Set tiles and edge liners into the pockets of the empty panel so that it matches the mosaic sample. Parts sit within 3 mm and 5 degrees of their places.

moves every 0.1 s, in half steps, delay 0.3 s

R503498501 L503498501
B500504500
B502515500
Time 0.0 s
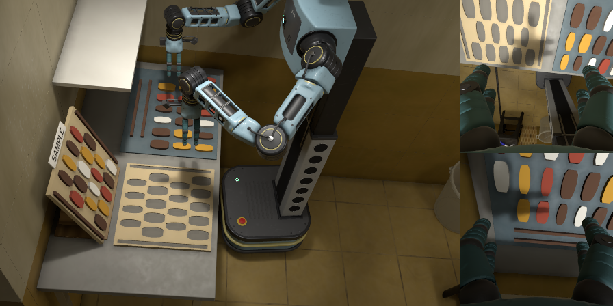C554 R484858612500600500508500400112t519434631i519566631m481566631r481434631e555812640 L502830510500600500492500600112t519566631i519434631m481434631r481566631e560782460

B503530500
B505542500
L501504483 B505549501
B506551501
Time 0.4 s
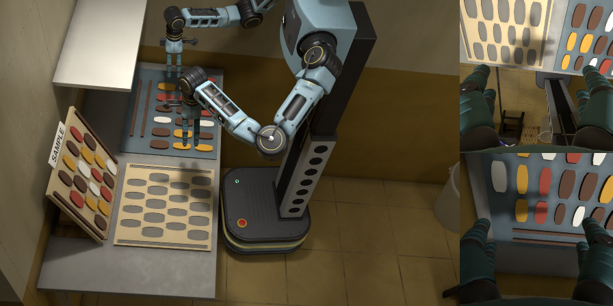C554 R484858608500600499508499400112t519434631i519566631m481566631r481434631e555812634 L502830506500600499493501600112t519566631i519434631m481434631r481566631e560782454

B505547501
B504537500
B502523500
hold
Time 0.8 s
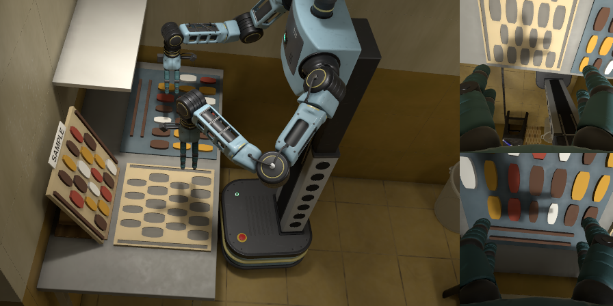C554 R483857584500600501508501400112t519434631i519566631m481566631r481434631e554812613 L501831482500600501492499600112t519566631i519434631m481434631r481566631e560782434

R503502512
hold
hold
hold
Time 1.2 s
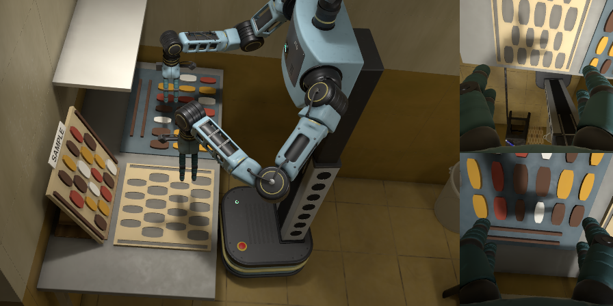C554 R483858579500600500508500400112t519434631i519566631m481566631r481434631e554812607 L501830477500600500492500600112t519566631i519434631m481434631r481566631e559782428

hold
hold
hold
hold
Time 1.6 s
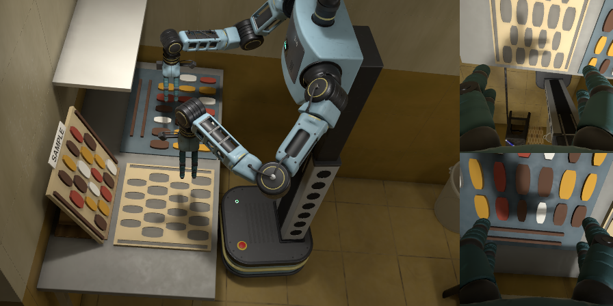C554 R483858579500600500508500400112t519434631i519566631m481566631r481434631e554812607 L501830477500600500492500600112t519566631i519434631m481434631r481566631e560782428

hold
hold
hold
hold
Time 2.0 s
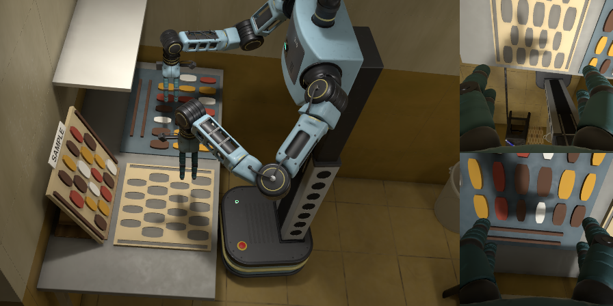C554 R483858580500600500508500400112t519434631i519566631m481566631r481434631e554812607 L501830478500600500492500600112t519566631i519434631m481434631r481566631e560782428

L507500496
L522500487
L547502469499498503500
L576502452500498504500e572460441
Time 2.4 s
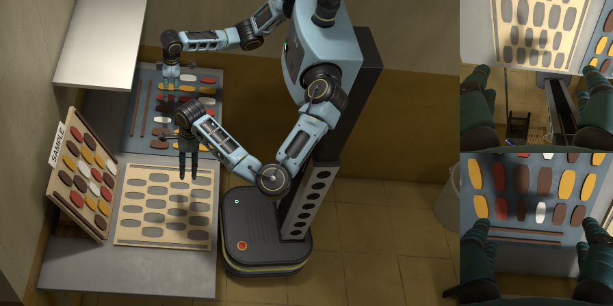C554 R483858579500600500508500400112t519434631i519566631m481566631r481434631e554812607 L501830477500600500492500600112t519566631i519434631m481434631r481566631e560782428

L606502443e595440429
L626498445e605422430
L630494457499502498500
L615492470500502496500
